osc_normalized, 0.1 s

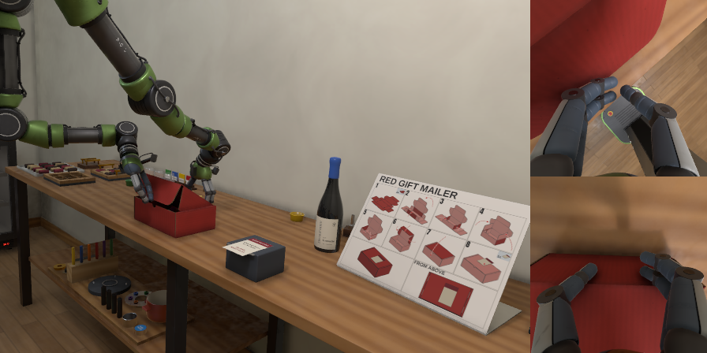R 613 -3 72, -5 -1 -100, 19 -98 0, 60, tips 0 -39 145, 12 38 146, -12 38 147. L 397 -12 115, 24 -37 -90, -67 -73 12, 4, tips 0 11 146, 12 -10 147, -12 -10 147. Base. Camera -245 -1219 463, 69 70 -19, 72 -69 7

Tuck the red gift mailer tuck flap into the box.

[0.000, 0.000, 0.000, 0.000, 0.000, 0.000, 0.02, 0.000, 0.000, 0.000, 0.000, 0.000, 0.000, 0.000, 0.000, 0.000, 0.020, 0.002, -0.012, 0.001, 0.007, 0.002, 0.87, 0.000, 0.000, 0.000, 0.000, -0.006, 0.000, 0.000, 0.000, 0.000, 0.000, 0.000, 0.000]
